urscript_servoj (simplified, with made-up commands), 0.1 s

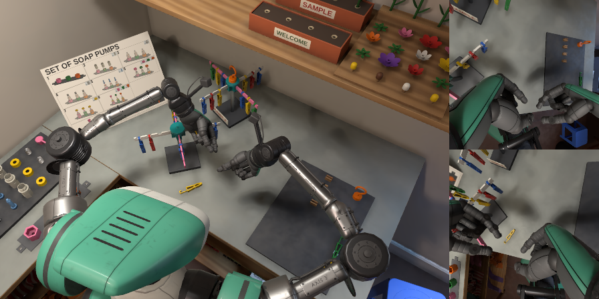R joints 122 52 -99 109 119 -65 97, 462 -31 228, -40 77 -50, 63 -16 -76, 10, tips 15 29 125, 15 64 125, 7 44 75, -10 41 66, -21 39 59. L joints 106 38 -78 85 120 -83 74, 503 21 255, -63 -64 -45, -64 9 77, 11, tips 15 -28 124, 15 -65 126, 6 -43 75, -10 -41 65, -22 -39 59. Torso joints 179. Base. Camera -103 -246 1181, 54 20 -82, 35 -94 0
right: servoj([2.1345, 0.9019, -1.7257, 1.9098, 2.0768, -1.1295, 1.6852])
right: rq_move(229)
right: set_thumb([0.015, 0.029, 0.125])
right: set_index([0.015, 0.064, 0.125])
right: set_middle([0.007, 0.044, 0.075])
right: set_ring([-0.010, 0.041, 0.066])
right: set_little([-0.021, 0.039, 0.059])
left: servoj([1.8515, 0.6680, -1.3693, 1.4831, 2.1007, -1.4505, 1.2858])
left: rq_move(226)
left: set_thumb([0.015, -0.028, 0.124])
left: set_index([0.015, -0.065, 0.126])
left: set_middle([0.006, -0.043, 0.075])
left: set_ring([-0.010, -0.041, 0.065])
left: set_little([-0.022, -0.039, 0.059])
set_torso([0.179])
set_base([0.000, 0.000, 0.0000])

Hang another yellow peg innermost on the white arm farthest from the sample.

right: servoj([2.1322, 0.8945, -1.7250, 1.9095, 2.0661, -1.1250, 1.6710])
right: rq_move(230)
right: set_little([-0.021, 0.039, 0.060])
left: servoj([1.8552, 0.6796, -1.3691, 1.4876, 2.0959, -1.4580, 1.2850])
left: rq_move(228)
left: set_thumb([0.015, -0.029, 0.124])
left: set_index([0.015, -0.065, 0.125])
left: set_middle([0.006, -0.043, 0.074])
left: set_little([-0.021, -0.039, 0.059])
set_base([0.000, 0.000, 0.0001])
